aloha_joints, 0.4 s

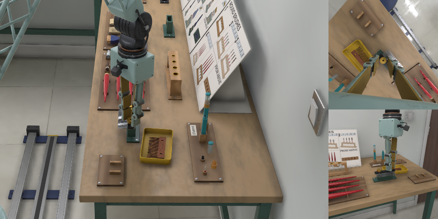R joints 41 36 116 0 29 9, 547 -445 87, 0 0 -100, 77 64 0, 34. Torso joints 109. Base. Camera -917 -413 1136, 82 -8 -57, -6 -100 5
[0.712, 0.626, 2.016, 0.006, 0.498, 0.156, 0.19, 0.109, 0.000, 0.000, 0.000]

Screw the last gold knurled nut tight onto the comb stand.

[0.712, 0.627, 2.014, 0.007, 0.501, -0.507, 0.19, 0.109, 0.000, 0.000, 0.000]
